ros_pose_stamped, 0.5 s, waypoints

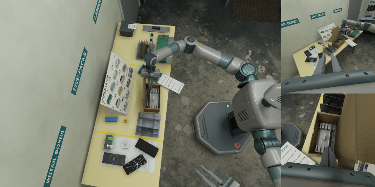R 722 -242 85, 6 41 -91, 99 -13 1, 2. L 511 338 368, 56 -66 -50, -76 -65 0, 22. Base. Camera 734 263 1360, 5 -34 -94, -100 6 -7
right_pose: {position: {x: 0.7215, y: -0.2423, z: 0.0852}, orientation: {x: -0.734, y: -0.646, z: -0.160, w: 0.136}}
right_gripper: {position: 0.0021}
left_pose: {position: {x: 0.5111, y: 0.3377, z: 0.3677}, orientation: {x: 0.785, y: -0.365, z: 0.456, w: 0.209}}
left_gripper: {position: 0.0219}
base: {forward: 0.0000, left: 0.0000, turn_left: 0.000}

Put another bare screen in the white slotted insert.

right_pose: {position: {x: 0.7218, y: -0.2429, z: 0.0853}, orientation: {x: -0.734, y: -0.646, z: -0.160, w: 0.137}}
right_gripper: {position: 0.0081}
left_pose: {position: {x: 0.5112, y: 0.3377, z: 0.3676}, orientation: {x: 0.785, y: -0.365, z: 0.456, w: 0.209}}
